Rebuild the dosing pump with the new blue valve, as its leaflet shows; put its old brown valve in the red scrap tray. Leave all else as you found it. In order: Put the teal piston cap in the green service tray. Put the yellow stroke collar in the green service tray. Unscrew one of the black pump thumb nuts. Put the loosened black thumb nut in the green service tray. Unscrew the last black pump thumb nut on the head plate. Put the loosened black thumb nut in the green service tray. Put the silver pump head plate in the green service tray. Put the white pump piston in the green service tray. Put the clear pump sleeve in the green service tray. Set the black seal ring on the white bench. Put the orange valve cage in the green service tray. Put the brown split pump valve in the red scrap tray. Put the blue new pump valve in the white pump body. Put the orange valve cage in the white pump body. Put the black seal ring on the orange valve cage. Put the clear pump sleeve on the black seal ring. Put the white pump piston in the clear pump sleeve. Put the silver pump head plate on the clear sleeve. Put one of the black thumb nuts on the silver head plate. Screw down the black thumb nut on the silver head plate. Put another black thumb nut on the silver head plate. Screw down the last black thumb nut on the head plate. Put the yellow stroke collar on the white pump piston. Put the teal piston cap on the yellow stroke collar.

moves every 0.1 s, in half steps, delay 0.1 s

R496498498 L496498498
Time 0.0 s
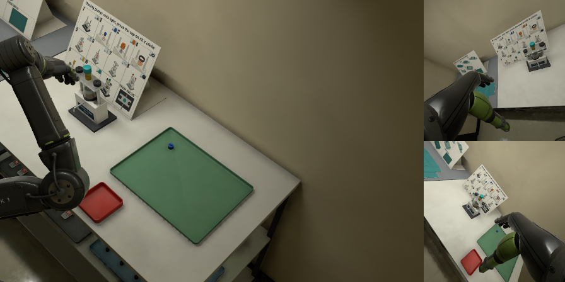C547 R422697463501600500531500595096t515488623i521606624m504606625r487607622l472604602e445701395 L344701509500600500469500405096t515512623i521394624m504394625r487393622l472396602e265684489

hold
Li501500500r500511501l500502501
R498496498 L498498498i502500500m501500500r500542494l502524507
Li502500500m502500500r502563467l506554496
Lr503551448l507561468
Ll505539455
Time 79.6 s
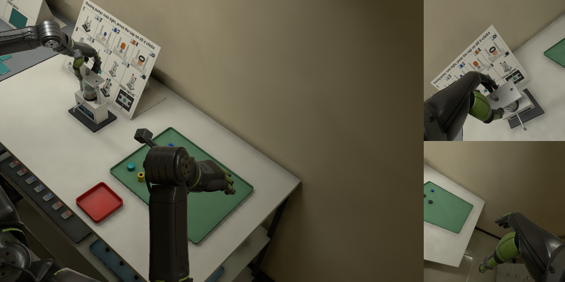C547 R518697391501600500576500565096t515488623i521606624m504606625r487607622l472604602e502701321 L424749550500600500434500425046t515484624i523423625m506423625r490460559l479460554e335713509

L505440493500502500500
L524448478500506500500r500499498l500499498
L546460459500510500500
L567488443500510500500
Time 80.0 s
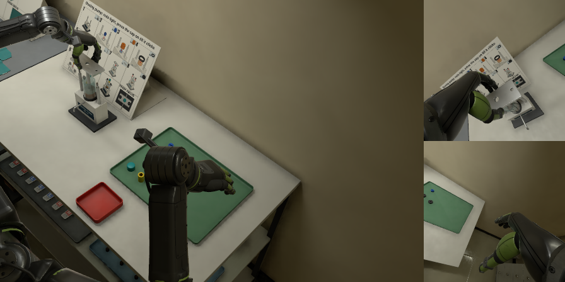C547 R518697391501600500576500565096t515488623i521606624m504606625r487607622l472604602e502701321 L428737547500600500432500427046t515484624i523423625m506423625r490459557l478459552e341711510

L576514436500510500500r499498499e555496509
L576528434500510500500
L574532434500510500500
L574540436500510500500
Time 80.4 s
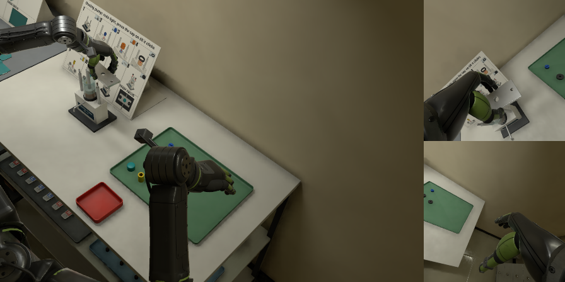C547 R518697391501600500576500565096t515488623i521606624m504606625r487607622l472604602e502701321 L445741533500600500427500432046t515484624i523423625m506423625r490457556l478458551e353712512

L572544439500508500500
L570548439500508500500
L569552441500510498500
L567556443500510498500e561524490
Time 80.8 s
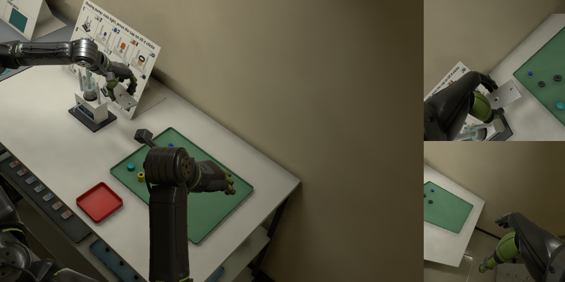C547 R518697391501600500576500565096t515488623i521606624m504606625r487607622l472604602e502701321 L461752520499600500422499437046t515484624i523423625m506423625r490457556l478458551e367716511

Re500498502 L565558445502508500500e561520488
L563562448502508500500
L559568448500508500500
L557564450500508498500
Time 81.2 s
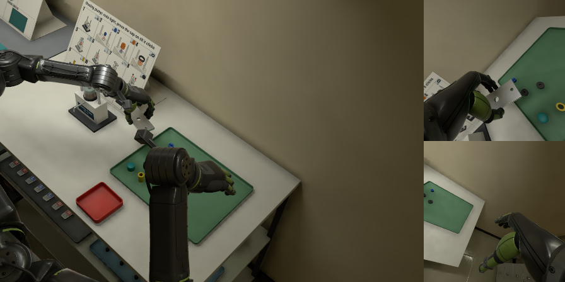C547 R518697390501600500576500565096t515488623i521606624m504606625r487607622l472604602e502701321 L476766508499600500418499443046t515484624i523423625m506423625r490457556l478458551e381722508

L556570452500508498500
L550576457500508498500
L542580462500510498500e545536471
L524574478
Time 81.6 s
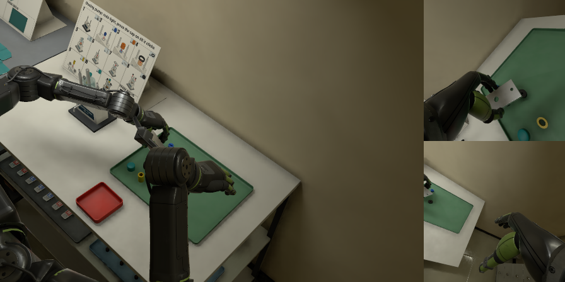C547 R518697390501600500576500565096t515488623i521606624m504606625r487607622l472604602e502701321 L489785496500600500414500449046t515484624i523423625m506423625r490457556l478458551e392731502

L507564493
L498544500500502500500
L496526500
L496510500
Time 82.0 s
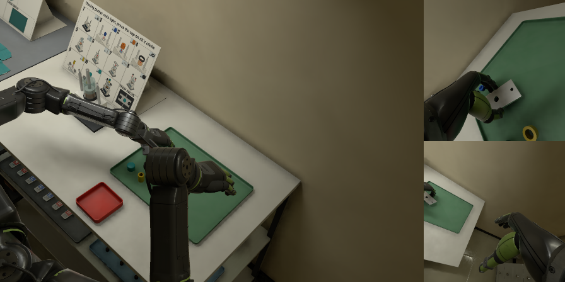C547 R518697390501600500576500565096t515488623i521606624m504606625r487607622l472604602e502701321 L490795495499600500413499451046t515484624i523423625m506423625r490457556l478458551e393736499

hold
hold
hold
L496500500t500491499i500505499m500504499
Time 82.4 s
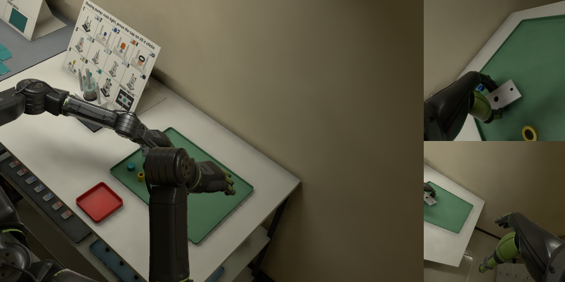C547 R518697390501600500576500565096t515488623i521606624m504606625r487607622l472604602e502701321 L490795495500600500413500451046t515484624i524423625m506423625r490457556l478458551e393736499

L496498500t500497500i500502500m500501500
Lt500501500i500499500m500499500
L496496500t500503500i500497500m500497500
Lt500505500i500495500m500495500
L498492500t500505500i500494500m500494500r500502504l500502504
L498476500t500503500i500496500m500497500r500501504l500501503
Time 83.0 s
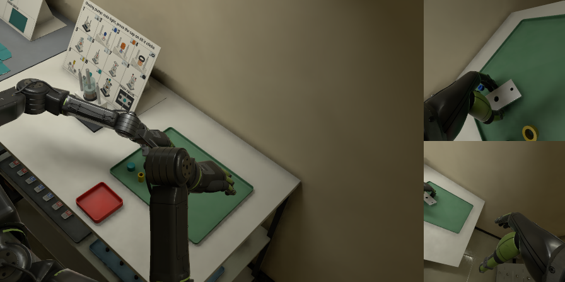C547 R518697390501600500576500565096t515488623i521606624m504606625r487607622l472604602e502701321 L490795496499600500413499451056t515489624i524418625m506418625r490458556l478459552e393736499

L494456501500498498500r500502507l501502506
L481434512500494498500l501500503
L466422525500492500500r500500504l500500503e474456525
L452422539500492500500r500500502l500500502e463458528
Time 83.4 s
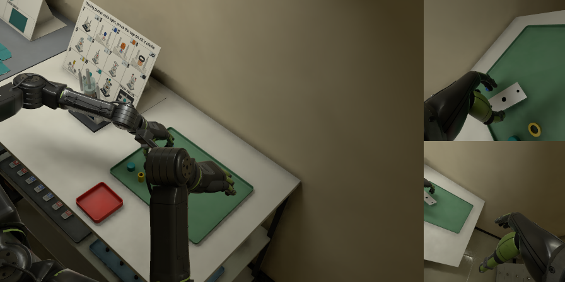C547 R518697390500600500576500565096t515488623i521606624m504606625r487607622l472604602e502701321 L487782498500600500415500448058t515490624i524416625m506417625r490459563l478460557e389729503

L440430548500492500500r500500502e448468527
L435434551500492500500e442470526
L433436551500492500500r500500502l501500501e438466524
L433438553500492502500
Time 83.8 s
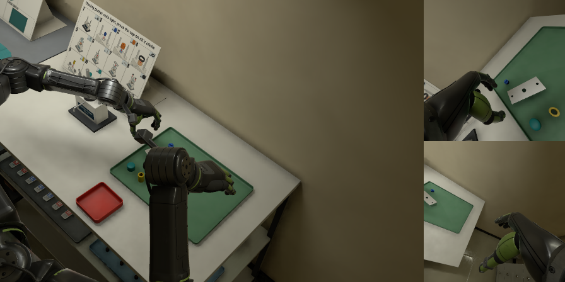C547 R518697390501600500576500565096t515488623i521606624m504606625r487607622l472604602e502701321 L474768509501600500418501442059t515490624i524416625m506417625r490459565l478460559e376722509

L433440555500490502500
L431442555500490500500l500501501
L429446555500492500500
L429448555498492500500
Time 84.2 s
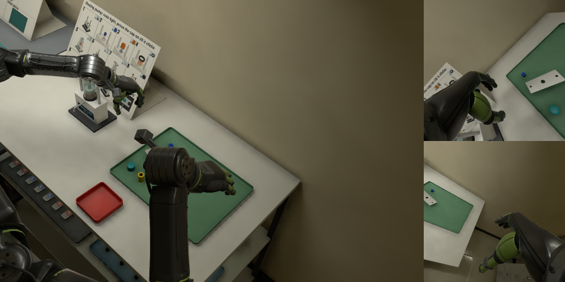C547 R518697390501600500576500565096t515488623i521606624m504606625r487607622l472604602e502701321 L457754523500600500423501436059t515490624i524416625m506417625r490459566l479461560e362717512

L429448555498490500500
L427452555500490500500e442476500
L427454557500492502500
L426456560500492502500
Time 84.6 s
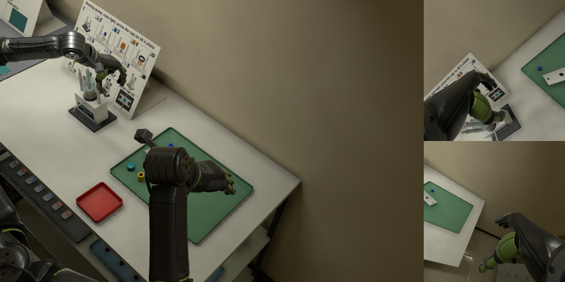C547 R518697391501600500576500565096t515488623i521606624m504606625r487607622l472604602e502701321 L443745534500600500427500431059t515490624i524416625m506417625r490459566l479461560e349712512

L426458560500490500500
L425462558500490500500
L431472553500492500500
L453496537500494500500
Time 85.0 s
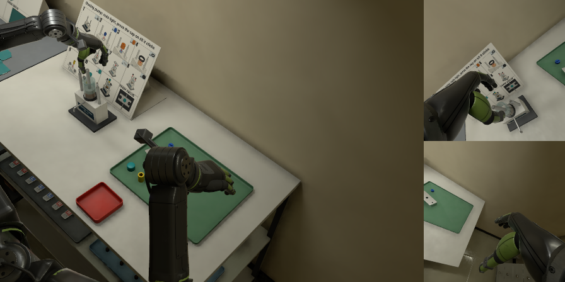C547 R518697391501600500576500565096t515488623i521606624m504606625r487607622l472604602e502701321 L428738547500600500432500426059t515490624i524416625m506417625r490459566l479461560e339711510

L477516516500494500500
L490516505
L498506500
hold
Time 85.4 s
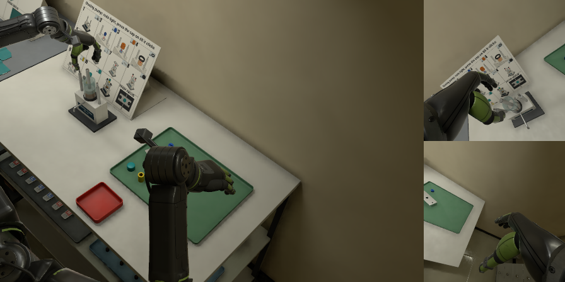C547 R518697391501600500576500565096t515488623i521606624m504606625r487607622l472604602e502701321 L425740550500600500434500425059t515490624i524416625m506417625r490459566l479461560e337712509

L498498498
hold
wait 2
L498510498t500488500i500512500m500512500
L498522500
